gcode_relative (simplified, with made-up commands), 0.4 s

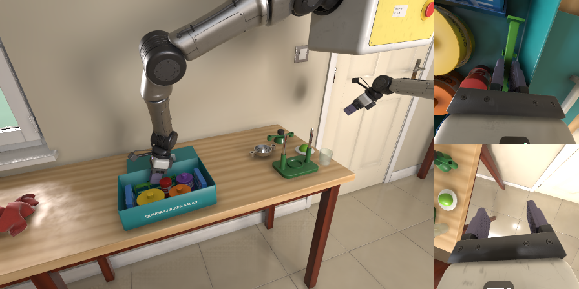R 237 -341 161, 61 21 -77, 32 -95 0, 70. L 299 630 49, 2 35 -93, 100 -8 0, 13. Base. Camera -473 706 568, 81 -36 -46, -43 -90 -5

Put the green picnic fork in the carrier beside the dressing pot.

T2 G91 G1 X0.0 Y0.0 Z0.0 A0.0 B0.0 C0.0 S28.3
